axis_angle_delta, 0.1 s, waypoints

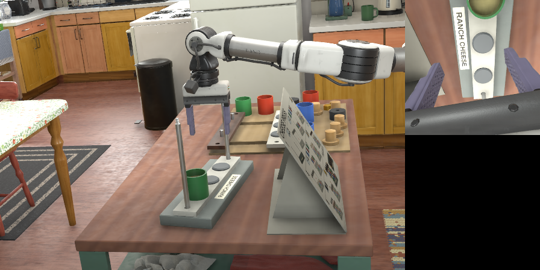R 831 227 1055, 1 1 -100, 100 2 1, 79. Base. Camera 530 1575 1501, 22 -92 -31, -98 -20 -10

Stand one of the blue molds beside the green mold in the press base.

position: -4.1 -7.7 4.1; rotation: -0.34 0.94 0.05 0.8
base: 0.0 0.0 0.0
